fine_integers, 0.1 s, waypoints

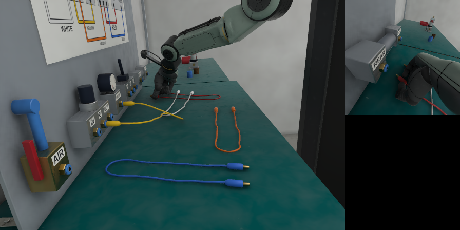R 107 -643 -2, 29 -29 -91, -79 -60 -6, 8, tips 22 37 128, 24 76 129, 8 52 89, -13 49 79. Base. Camera 721 157 280, -62 -71 -34, -73 68 -8
10677,-64341,-234,26301,-13279,6105,769,2235,3739,12804,2370,7597,12910,771,5239,8877,-1344,4893,7877,0,0,0

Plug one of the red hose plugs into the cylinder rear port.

10741,-64385,-435,26355,-13262,6167,323,2326,4333,12564,2508,7028,12719,808,5247,8644,-1344,4858,7690,-19,0,8
